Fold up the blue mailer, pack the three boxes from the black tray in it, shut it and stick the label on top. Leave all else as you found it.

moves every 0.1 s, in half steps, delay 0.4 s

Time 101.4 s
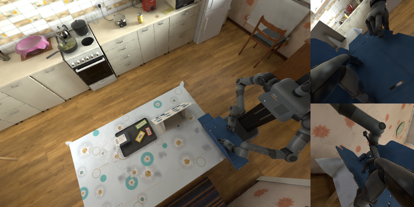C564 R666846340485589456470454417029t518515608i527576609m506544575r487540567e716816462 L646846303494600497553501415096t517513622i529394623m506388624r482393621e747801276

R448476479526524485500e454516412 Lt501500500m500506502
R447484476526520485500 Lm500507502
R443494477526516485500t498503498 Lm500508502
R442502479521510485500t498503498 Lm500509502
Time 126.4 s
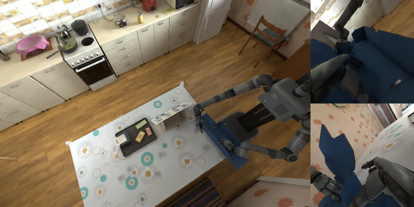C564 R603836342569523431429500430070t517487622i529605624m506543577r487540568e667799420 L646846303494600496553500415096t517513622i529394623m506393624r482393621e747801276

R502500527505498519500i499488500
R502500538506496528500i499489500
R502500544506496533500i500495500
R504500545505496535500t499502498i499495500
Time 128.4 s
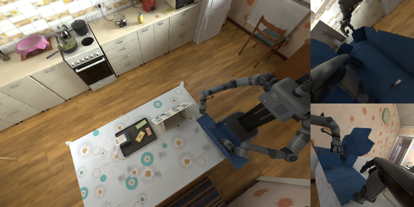C564 R607836382513585449463456418040t517507624i527585625m506544575r487540567e690810456 L646846303494600497553500415096t517513622i529394623m506393625r482393621e747801276

R507506546507496535500
R507504546507496535500
R508504544507496535500
R506504543507496535500
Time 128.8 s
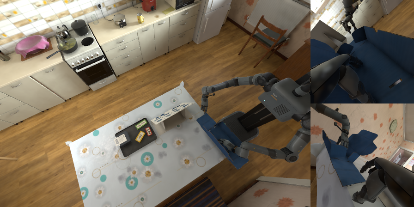C564 R609836393492588453478453415040t517507624i527585625m506544575r487540567e698811462 L646846303494600497553501415096t517513622i529394623m506393625r482393621e747801276

R505504545508496533500
R505504545508496533500
R507506546507496535500
R507506546507496535500 Lm500508503
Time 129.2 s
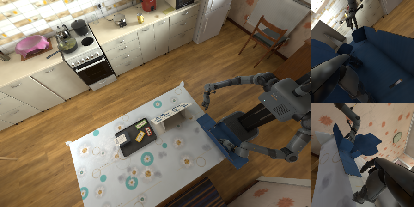C564 R610836403469585458494454412040t517507624i527585625m506544575r487540567e708811467 L646846303494600497553500415096t517513622i529394623m506393624r482393621e747801276

R505506545507496535500
R506506543508496533500
R505506545508496533500
R504508543507496535500
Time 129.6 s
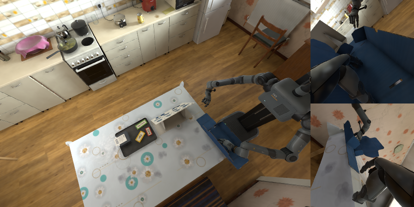C564 R611837413448576461508459409040t517507624i527585625m506544575r487540567e717812469 L646846303494600497553500415096t517513622i529394623m506393624r482393621e747801276

R506512528507496535500
R510518508507496535500
R516528472507496535500
R520538439507496535500 Lm500508502
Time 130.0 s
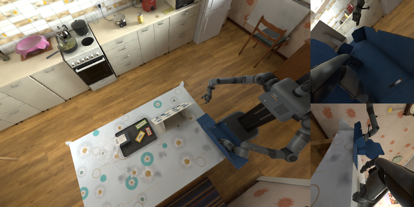C564 R612837423431562463521468407040t517507624i527585625m506544575r487540567e725812469 L646846303494600496553500415096t517513622i529394623m506393625r482393621e747801276

R522542420508496533500
R522544414508496533500
R523544412508496533500e528516453
R520542419507496531500e519508475
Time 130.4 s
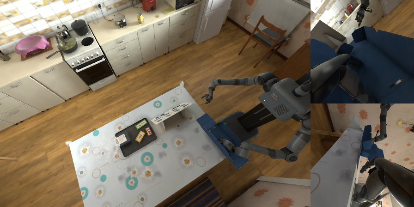C564 R615841422417543464531480407041t517507624i527585625m506544575r487540567e732815464 L646846303494600496553500415096t517513622i529394623m506393625r482393621e747801276

R515532441504498523500e510502491
R509522461503498514500e504500502
R504510480501498507500e498498504
hold
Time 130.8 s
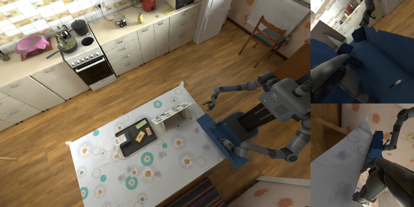C564 R620849404410523463537494407041t517507624i527585625m506544575r487540567e739820453 L646846303493600497553501415096t517513622i529394623m506393624r482393621e747801276

hold
R498502499
hold
hold
